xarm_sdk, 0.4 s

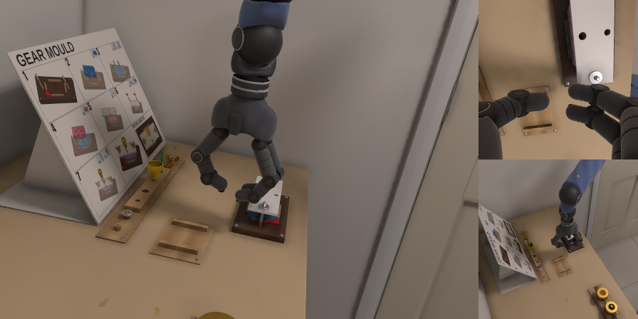R 773 -261 893, 0 0 -100, -98 -20 0, 22, tips 0 -23 159, 15 22 160, -15 21 160. Base. Camera 438 355 1243, 44 -81 -38, -84 -52 16
arm.set_servo_cartesian([773.3, -260.6, 892.9, 179.8, 0.3, -78.6])
arm.set_gripper_position(124)
arm.move_thumb(0.0, -23.2, 158.5)
arm.move_index(15.2, 21.7, 160.4)
arm.move_middle(-15.2, 21.3, 160.3)
base.move(0.0, 0.0, 0.0)

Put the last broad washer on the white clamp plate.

arm.set_servo_cartesian([865.3, -189.3, 883.1, 180.7, 0.3, -102.2])
arm.set_gripper_position(125)
arm.move_thumb(0.0, -23.4, 158.6)
arm.move_index(15.2, 21.8, 160.3)
arm.move_middle(-15.2, 21.4, 160.2)
